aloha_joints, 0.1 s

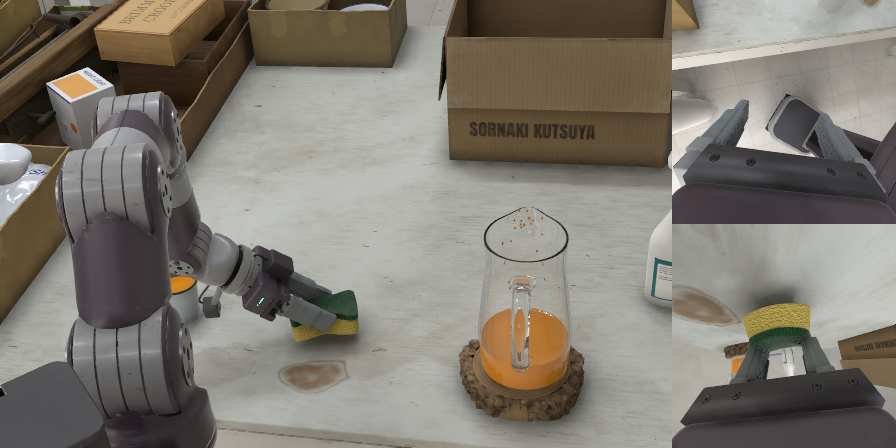R joints 29 39 48 73 102 -51 -24, 323 -531 48, -32 -69 -64, 90 -43 1, 44. L joints -19 1 34 117 57 28 82, 340 2 187, 6 -43 -90, -92 -38 13, 94. Torso joints 679. Camera -682 -25 993, 72 -39 -58, -53 -84 -10
[-0.325, 0.019, 0.590, 2.042, 0.995, 0.485, 1.424, 1.00, 0.509, 0.685, 0.839, 1.282, 1.777, -0.893, -0.423, 0.47, 0.679]

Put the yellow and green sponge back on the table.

[-0.326, 0.027, 0.579, 2.048, 0.997, 0.483, 1.421, 1.00, 0.645, 0.762, 0.771, 1.193, 1.843, -0.913, -0.524, 0.45, 0.679]
